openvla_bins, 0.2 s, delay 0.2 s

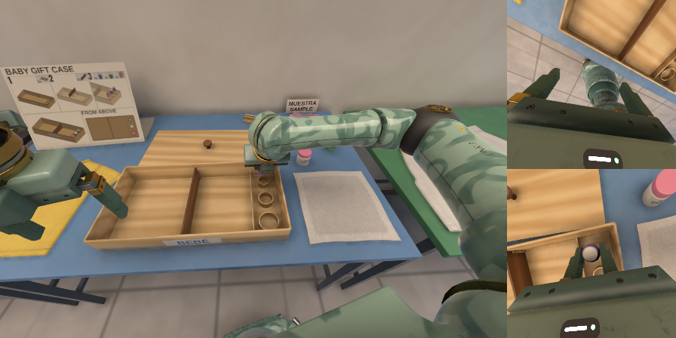R 28 -11 541, -4 25 97, 100 -5 5, 29. L -276 80 282, 0 66 75, 95 -22 20, 110. Base. Head -18 48. Camera 496, 0 -67 -74

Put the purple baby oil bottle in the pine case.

129 132 135 128 128 128 58 128 128 128 128 128 128 255 128 128 128 128 128
